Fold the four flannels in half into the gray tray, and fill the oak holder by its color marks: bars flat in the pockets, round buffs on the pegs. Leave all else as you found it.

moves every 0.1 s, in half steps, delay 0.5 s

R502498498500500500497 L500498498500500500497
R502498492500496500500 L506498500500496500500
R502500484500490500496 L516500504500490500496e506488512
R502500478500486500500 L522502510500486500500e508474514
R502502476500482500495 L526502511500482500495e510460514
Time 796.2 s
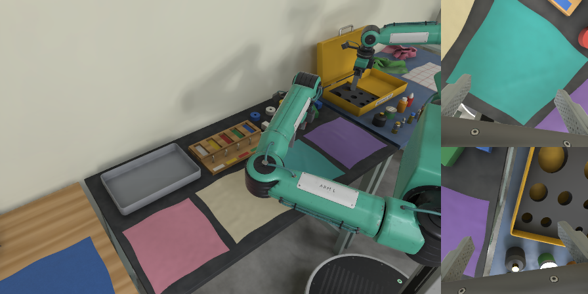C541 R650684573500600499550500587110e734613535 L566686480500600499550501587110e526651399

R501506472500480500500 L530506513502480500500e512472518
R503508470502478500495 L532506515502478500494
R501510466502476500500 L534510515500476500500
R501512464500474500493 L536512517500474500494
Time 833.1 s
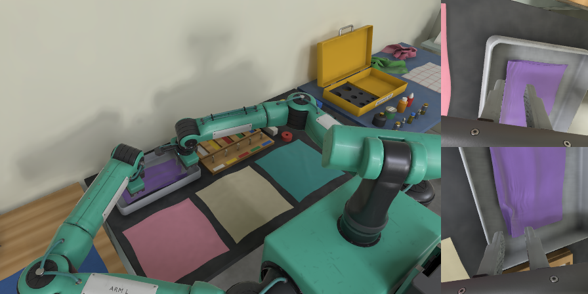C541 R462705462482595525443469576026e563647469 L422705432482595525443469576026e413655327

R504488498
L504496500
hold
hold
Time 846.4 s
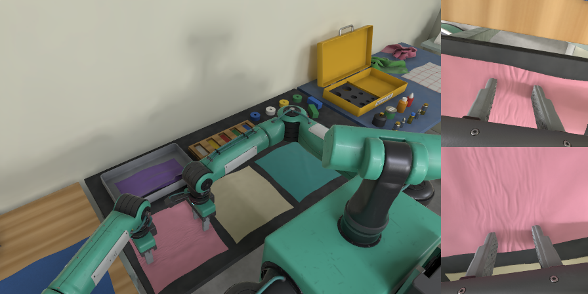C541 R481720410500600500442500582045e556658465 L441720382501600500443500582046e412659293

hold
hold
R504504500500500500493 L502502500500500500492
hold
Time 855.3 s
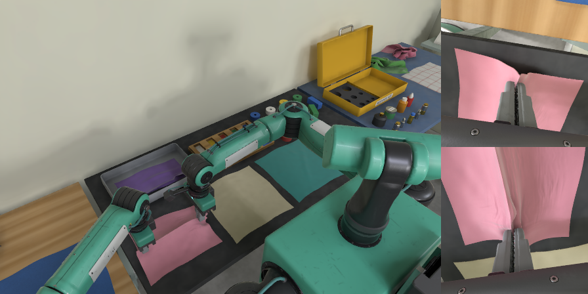C541 R481710410500600500443500582002e557653465 L441711382500600501443499582002e412657293

R498452512e500470496 L498452510e496476518
R494454518 L494452516e499482526
R491450528 L491450526
R487454534502498502500 L487454534502498502500
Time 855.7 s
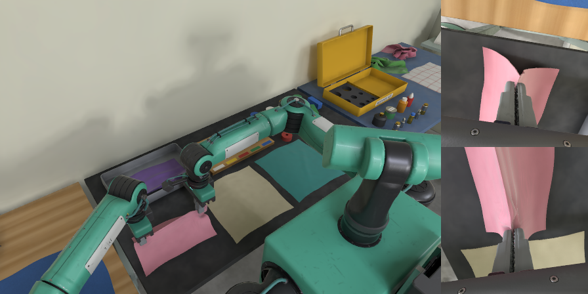C541 R480700411500600499443500582002e557648465 L440700383500600501443499582002e412654294

R485458540 L483458540
R483466542504500502500 L483464542502500504500
R481472546504500502500 L483472544504500504500
R483478546504500502500 L483480546504500504500
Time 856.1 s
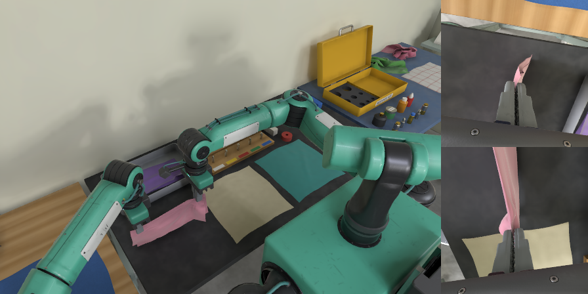C541 R478688416500600500442500582002e558642465 L438689388500600501443499582002e412650299

R483484548504500504500e502488500 L481484548504500504500
R481486554506500506500 L481484552506500504500
R479486556506500506500 L481486554506500504500
R479488556506500504500 L479488556506500506500
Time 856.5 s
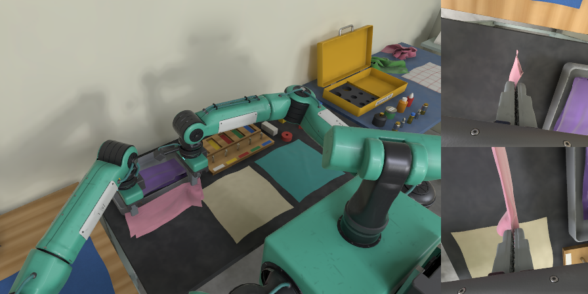C541 R474682425499600502442498581002e558638464 L434682396498600503442497581002e411647307

R477488556508500504500 L477488556506498506500
R477492556508498506500 L477490556508498506500
R477494554508498506500 L477494554508500506500
R477496554508500506500e492496494 L477496552508500506500
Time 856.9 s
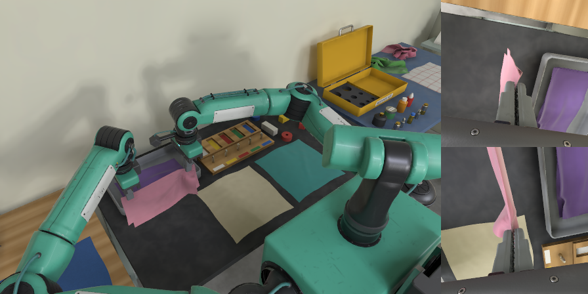C541 R469679438496600506442493581002e559636465 L429679409496600507442492581002e412645316

R477496550508500506500e490494492 L477496550508500506500
R477496548508500506500e490498492 L477498548508500506500
R477500548506500506500 L479498546506498506500
R477500546506500506500 L479498546508498506500
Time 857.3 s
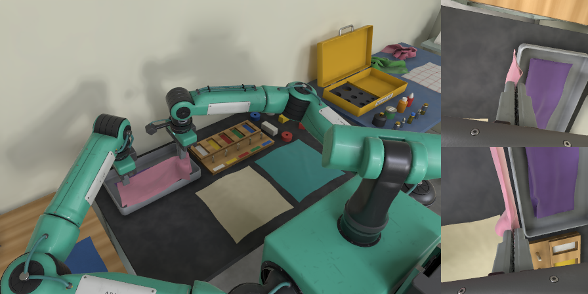C541 R464678449493599510441487580002e558636464 L424678420493599511442487580002e413645325

R479500544508500506500 L479500544508500506500
R479500542508500508500 L479500540508500506500
R481500542508500506500 L481500540508500506500
R481500540508500506500 L481500540506500506500
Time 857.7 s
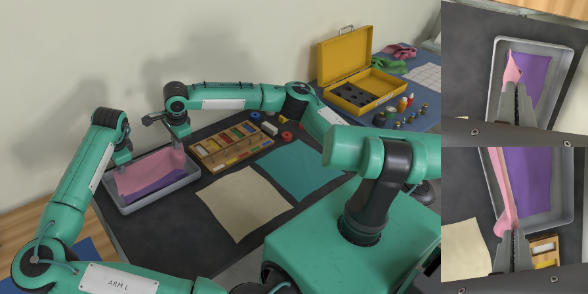C541 R458678460489598515442481579002e556635463 L418678431489598516442481579002e414644332

R481502536506500506500 L481502536506500506500
R483502534506498506500 L483502536508498506500e508500524
R483502532508498506500 L485502532508498506500e509496526
R485502532506500506500 L485500530506500506500
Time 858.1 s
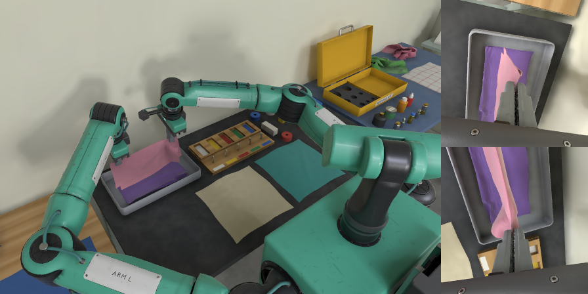C541 R452678472485597521443474578002e554636461 L412679442485596522443474578002e416645338

R487502530506500504500 L485502528506500506500
R487504526506500504500 L487502526506500504500
R486504524506500504500 L488502524504500504500
R490502520504500504500e486502488 L490502520504500504500
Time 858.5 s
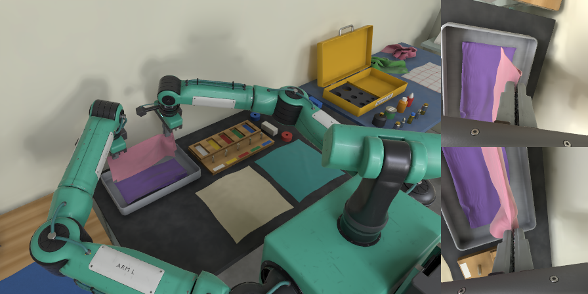C541 R448679478481595525443469576002e551637459 L408680449482595526443469576002e417644343

R496500512 L496500512
R502498504502500502500
R504498498
hold
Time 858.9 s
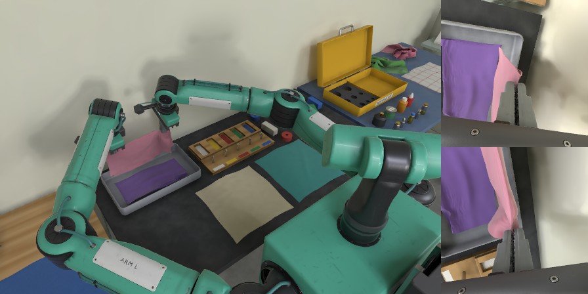C541 R444680485479593529444464575002e549639457 L405681455479593529444464575002e419645347

L502498500
hold
hold
hold
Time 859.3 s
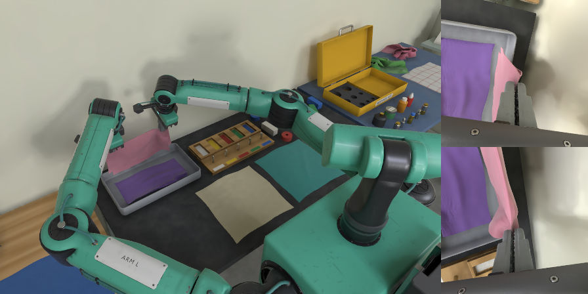C541 R443681486478593530444463574002e548638457 L404681457478593530445463575002e419645348

hold
hold
hold
hold
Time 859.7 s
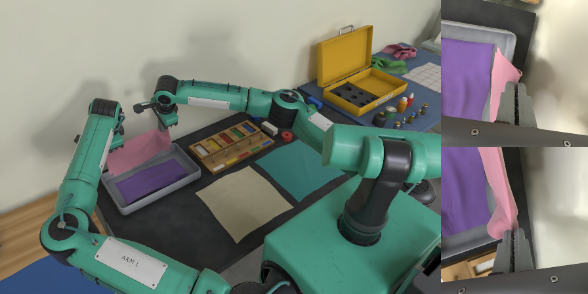C541 R443681486478593530444463574002e548638457 L404681457478593530445463575002e419645348

hold
hold
hold
hold
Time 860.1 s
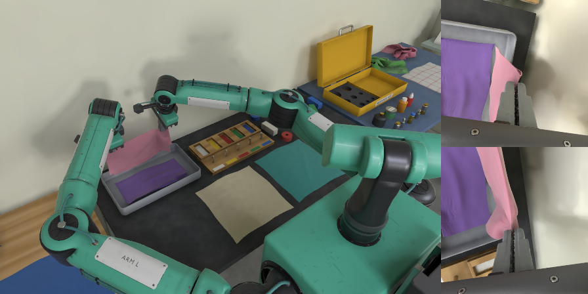C541 R443681486478593530444463574002e548638457 L404681457478593530445463575002e419645348

hold
hold
hold
R498500504 L498500504
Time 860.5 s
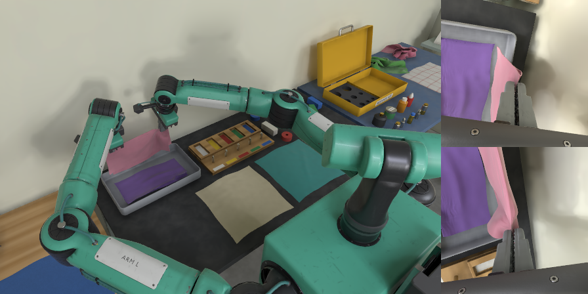C541 R443681486478593530444463574002e548638457 L404681457478593530445463575002e419645348

R494504510 L494504510
R492508514 L492508514
R494510514 L492510514
R494512510 L494510512
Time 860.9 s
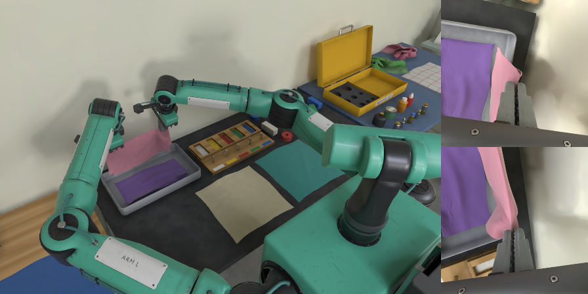C541 R443681486478593530444463574002e548638457 L404681457478593530445463575002e419645348

R496514510 L496512510
R498518508 L496518508
R498524506 L498524506
R502526500 L502526500
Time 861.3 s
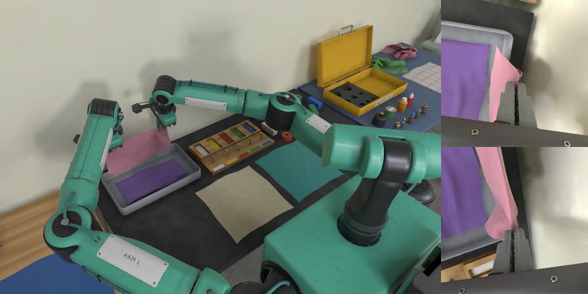C541 R441683489478593530444463574002e545640455 L401683460478593530445463575002e421646351

R508526494 L506526494
R514524488 L512522488
R518522482 L516520482
R520520480 L520520478
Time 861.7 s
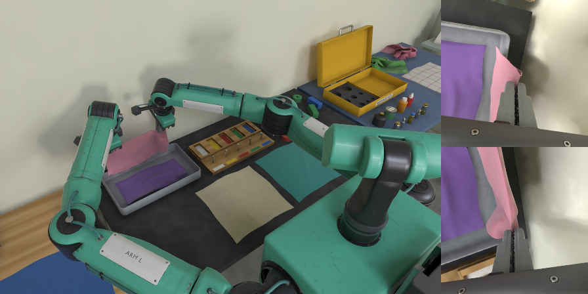C541 R440687491478593530444463574002e543643453 L400688462478593530445463575002e421648353

R520518476 L520520478
R522518476e514502514 L520520476
R522520476e518506514 L522518476
R522518476e512508512 L520518476
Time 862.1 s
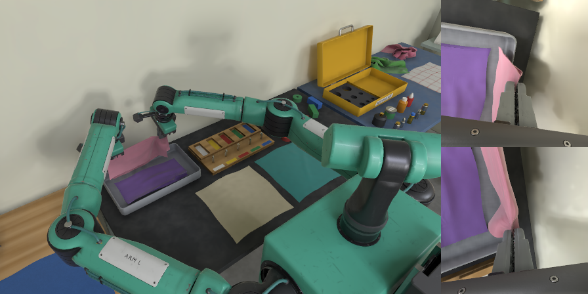C541 R441693489478593530444462574002e546645456 L402693459478593530445463575002e420651350

R522520476e514514512 L520520478
R520520478e512514510 L520522476
R520522478 L520520478
R520522478 L518522478
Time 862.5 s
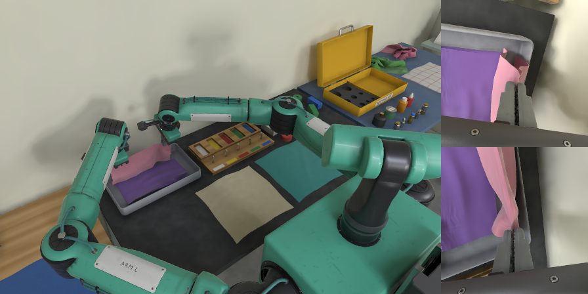C541 R446699483478593530444462574002e551646461 L406698454478593530445462575002e417653344

R520522478 L518520478
R520520480 L520520480
R518520482 L518520480
R516520480 L516518480
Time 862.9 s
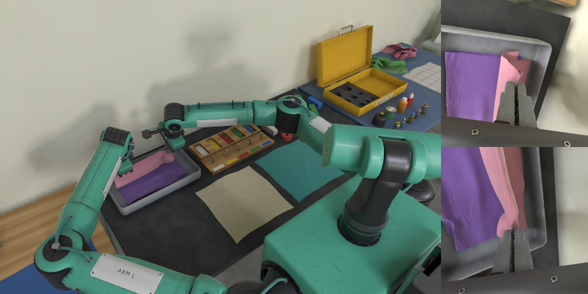C541 R449703479478593530444462574002e555648464 L409703449478593530445463575002e416655339

R516518480 L516518482
R516518482 L516518482
R516518484 L516518482
R516516486 L514516484
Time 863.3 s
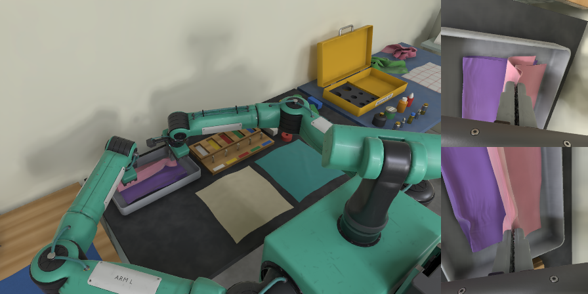C541 R453709474478593530444463574002e558650466 L413709444478593530445463575002e415658335

R514514486 L512514486
R512514486e504506502 L512514488
R512514488e500502500 L512514488
R510512490 L510510490
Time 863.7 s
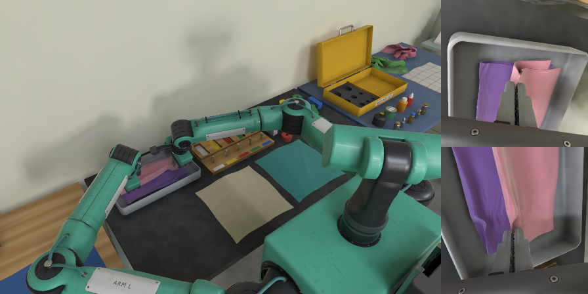C541 R455713470478593530444463574002e560653467 L416713441478593530445463575002e414660332

R510508492 L510508492
R508504496 L508504494
hold
hold
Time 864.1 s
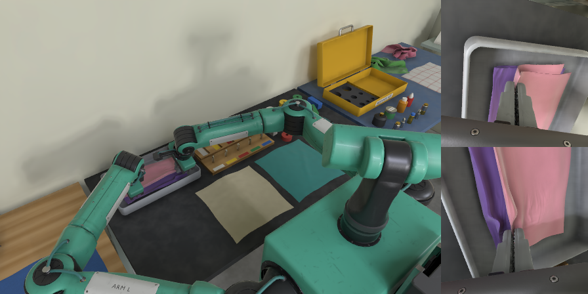C541 R457716467478593530444463574002e561653468 L418716438478593530445463575002e413661330

R502498498
hold
hold
R504498500500500500523 L502498500500500500524
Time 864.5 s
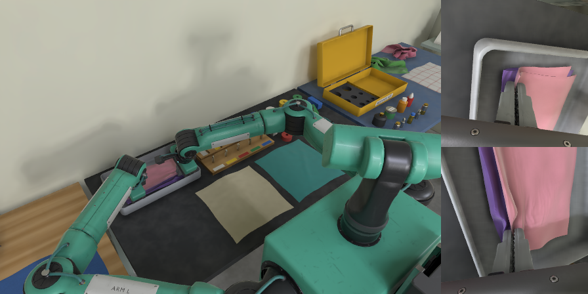C541 R458718466478593530444463574002e562654468 L419718437478593530445463575002e413662329

hold
hold
hold
hold
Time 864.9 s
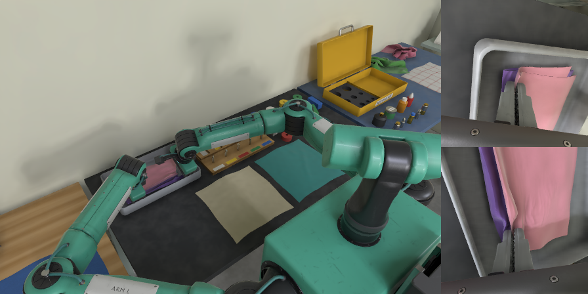C541 R458718466478593530444463574002e561654468 L419718437478593530445463575002e413662329

hold
R502496498 L504494498
R506486496498500500500 L506486496498500500500
R508476492496500498500 L508476492496500498500
R510466490496500496500 L510466490496500496500
R512460488494500496500 L510460488496500496500
R512458488494500496500 L512458488494500496500
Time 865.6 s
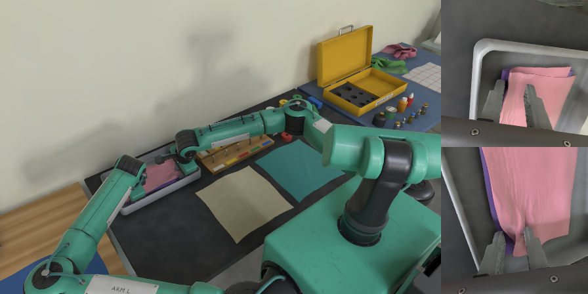C541 R458718466478593530444463574025e562654468 L419718437478593530445463575026e413662329

R512456488496500496500 L512456488494500498500
R510454488496500496500 L512454488496500498500
R510454490496500496500 L510454488496500496500
R510456490494500496500 L508454490494500496500
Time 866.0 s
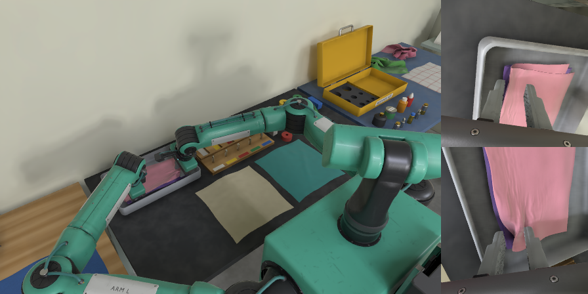C541 R459712464480594527444466575025e562651468 L420713435480594528444466576026e413659328

R510460492e496476496 L508460492494500496500
R508466494496500496500 L508466494494500496500
R506472494494500496500 L508472494
R504484498 L504482498498500498500
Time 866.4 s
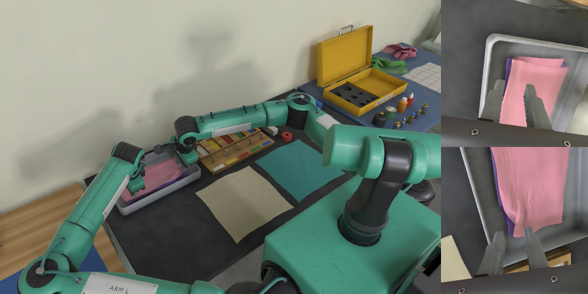C541 R461703462483596524443471576025e563647468 L422703432482595525443470577026e413655328

R504494500
hold
hold
R516498498 L518498498498500500500
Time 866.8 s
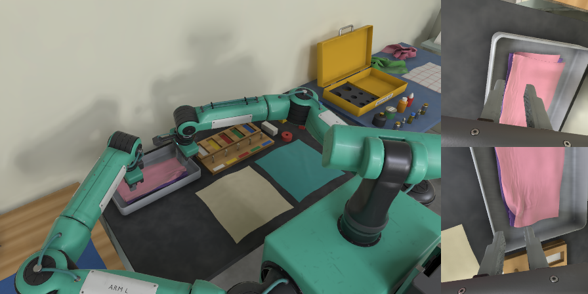C541 R462695460485597520442475577025e562642468 L423695431485597520443475578026e413652329

R530498495498500500503 L530498495498500500503
R540498495498502498500 L538498495498500498500e502496510
R544500495498502498500 L542500495498500498500e504494516
R546500495496500498500 L546500495496500498500
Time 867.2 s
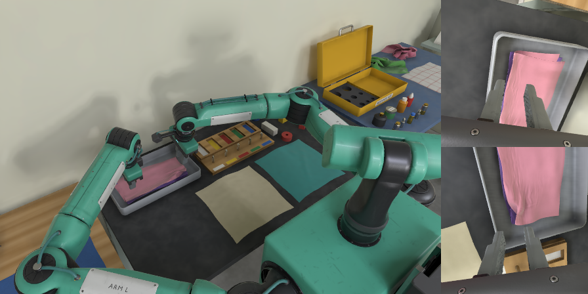C541 R463694460486597519442476578025e562642468 L423694431486597520442476578026e413651329

R550500495496500496504 L550500495496500498503
R554500493496500496500e536496517 L554498495496502496500
R558502491496500496500 L558502493496502496500
R562504493494502496500 L562504493496500496500
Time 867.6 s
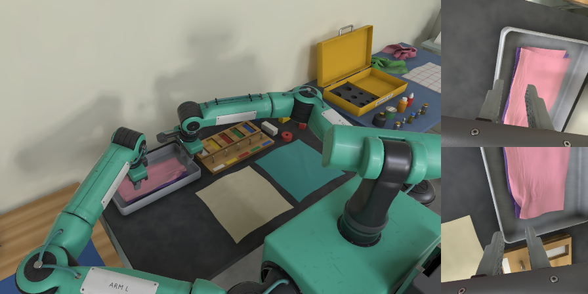C541 R469694459487597518442477578028e568642471 L429694430487597518442478578029e413650331

R564508493494502496504 L562508493494500496504
R566508493496500496500 L564506495494500496500
R566508493496500496500 L566508493496502496500
R568510491494500496500 L566512491496502496500
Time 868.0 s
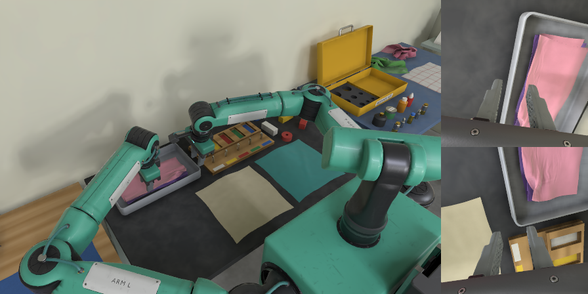C541 R480694458489598515442481579032e577642475 L440694429489598516442481579032e414649334

R570514491494500496504 L568514491494502496505
R568518491494502496500e554510511 L568516493494500496500
R566518491494502496500e554506509 L568518493494500496500
R566520493496500496500 L564520493
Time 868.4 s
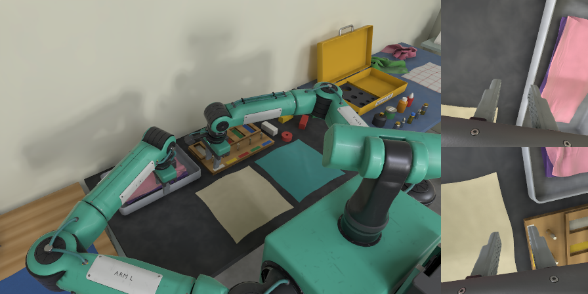C541 R493696457491599512442485580036e588644479 L453696428492599512442486580036e416650339

R564522493496500494504 L562522493496502496504
R560524491494500494500 L560524493496502496500
R558524491 L556524493496500496500
R556524491496502496500 L554524493496500496500
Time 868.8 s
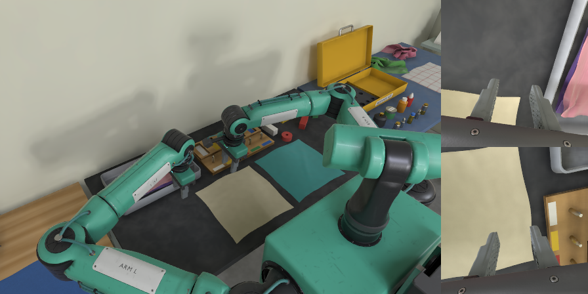C541 R508700455494600508442490581040e601646481 L468700426495600508442490581041e418652347

R550524493496502496503 L550524493496500498503
R544524493496500498500 L546524493496500498500
R540522493496500498500 L542522495
R538520495 L536520495498502498500
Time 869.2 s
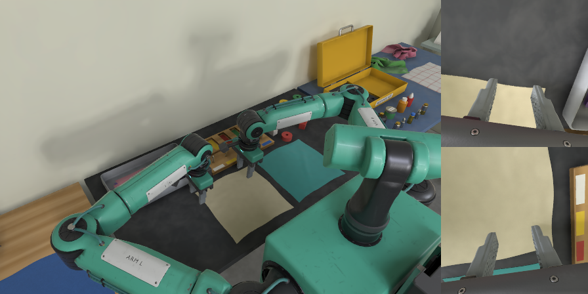C541 R521705453497600504442495581044e613650482 L481705425497600505443494582045e421655354

R532516495498500498500 L530518493498502496500
R518510496 L518510496498500498500
hold
hold
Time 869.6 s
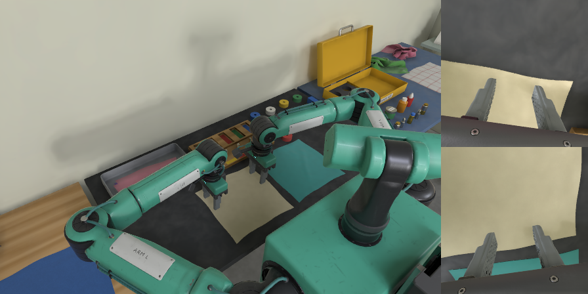C541 R533711452499600501443499582047e622653482 L493711424499600502442498582048e425658360

hold
hold
hold
R500498496 L498498496
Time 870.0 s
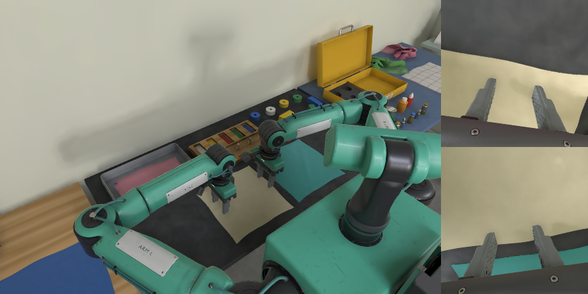C541 R537714451500600500443500582047e626654481 L497714423500600500443500582048e427660363

R498498496
hold
hold
hold
R500504498 L502506498
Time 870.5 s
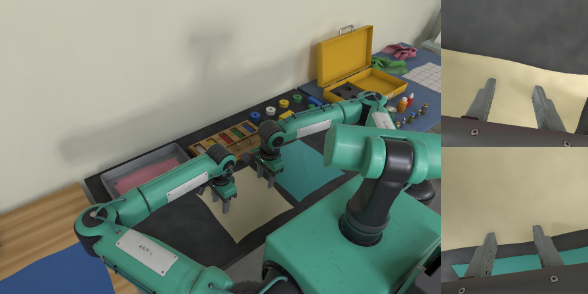C541 R537714451500600500443500582047e625654481 L497714423500600500443500582048e427660362

R500510496 L502512498
R502516496 L502518498
R502520496 L502520498
R500522496 L502522498
R500520496e494502500 L502522498
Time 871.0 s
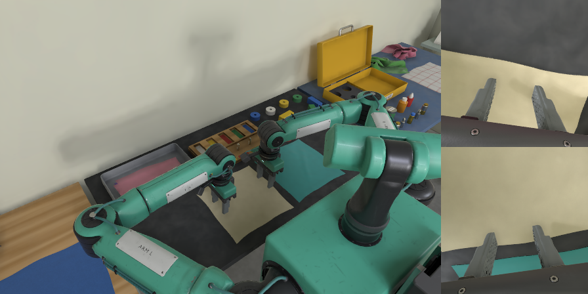C541 R537714451500600500443500582047e625655481 L497714423500600500443500582048e426660362

R500518496e496504500 L500518498
R500514498 L500514500
hold
R502502498 L502502498
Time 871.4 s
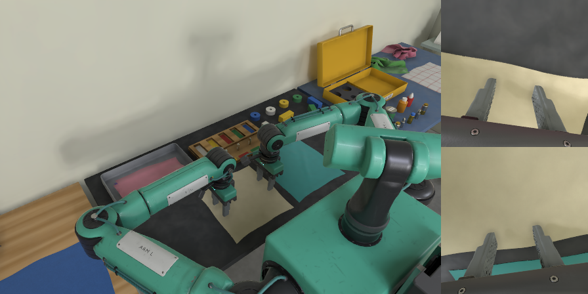C541 R537718451500600500443500582047e625657481 L497719423500600500443500582048e427663362

hold
hold
L502502498500500500493
hold
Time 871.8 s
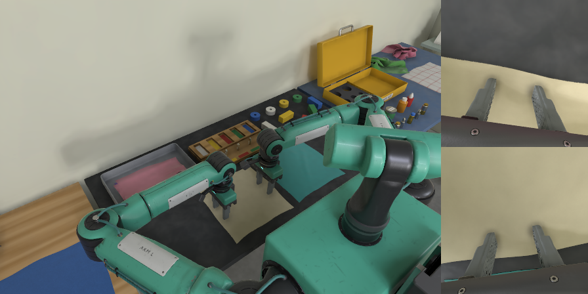C541 R537722451500600500443500582047e625658481 L497722423500600500443500582048e427664362

hold
hold
L500502498502500498494
hold
L500502498500500500500
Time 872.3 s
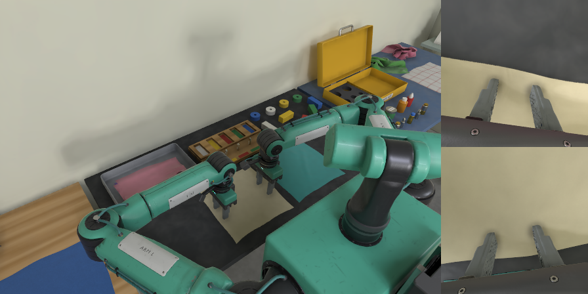C541 R537722451500600500443500582047e625658481 L497722423500600500443500582041e427664363

hold
L500502500500500500495
hold
hold
hold
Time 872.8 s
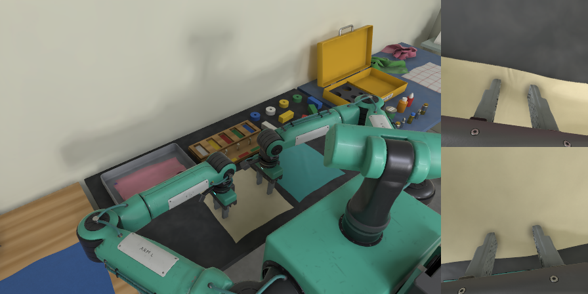C541 R537722451500600500443500582047e625658481 L497722423500600500443500582036e427664362

R502502498500500500494 L500502498500500500493
hold
hold
hold
R500502498502500500494 L500502498500500500495
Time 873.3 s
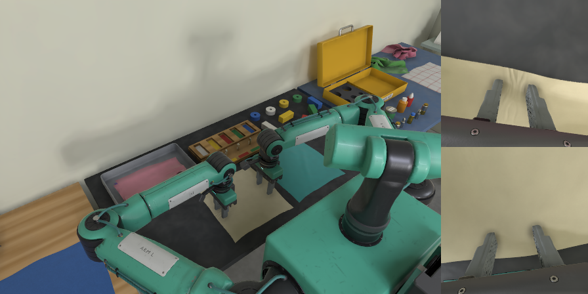C541 R537722451500600500443500582047e625658481 L497722423500600500443500582031e427664362

hold
R500502500500500500500
hold
R500502500500500500494 L500502498500500500493
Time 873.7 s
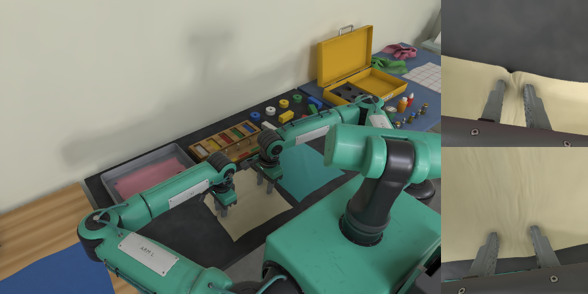C541 R537722450500600499443500582042e625658481 L497722423500600500443500582025e427664362

hold
hold
hold
R500502498502500500494 L500502498500500500495
